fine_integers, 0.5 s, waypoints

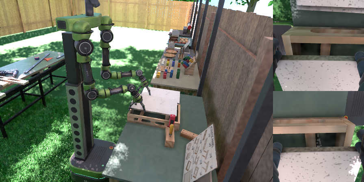R 450 17 931, -1 6 -100, -100 -7 1, 126, tips 0 -75 146, 12 73 146, -12 73 146. L 452 339 935, 0 -8 -100, 100 -7 1, 126, tips 0 75 145, 12 -74 146, -12 -73 146. Base. Camera 706 -1395 1867, -17 87 -46, 97 22 6
45023,1665,93124,-22754,21150,709,12610,0,-7485,14567,1151,7297,14647,-1152,7301,14643,45187,33864,93487,22579,21023,-785,12610,0,7492,14537,1152,-7387,14633,-1152,-7284,14611,0,0,0

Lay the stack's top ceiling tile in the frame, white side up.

46415,2390,93702,-23549,21388,2640,12610,0,-7709,14492,1152,7339,14670,-1152,7000,14825,46373,32570,93452,23337,21279,-2907,12610,0,8180,14167,1152,-7300,14629,-1152,-7284,14606,-9,-6,-1
